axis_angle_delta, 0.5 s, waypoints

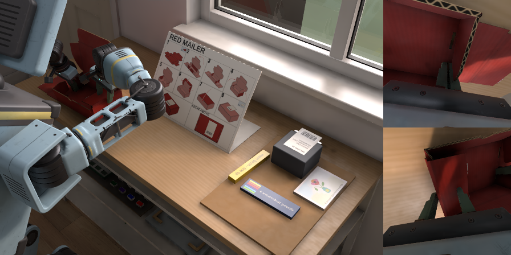R 553 11 76, 9 27 -96, 9 96 28, 43. L 589 215 17, 28 -3 -96, 12 99 0, 2. Base. Camera -374 -970 1009, 65 41 -64, 54 -84 0

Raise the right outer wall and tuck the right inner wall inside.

right position: 0.5 0.2 -0.1; rotation: -0.99 0.10 0.01 6.5; gripper: 5.2
left position: 0.4 0.1 -0.4; rotation: -0.55 0.83 0.11 0.4; gripper: 0.4
base: 0.0 0.0 0.0
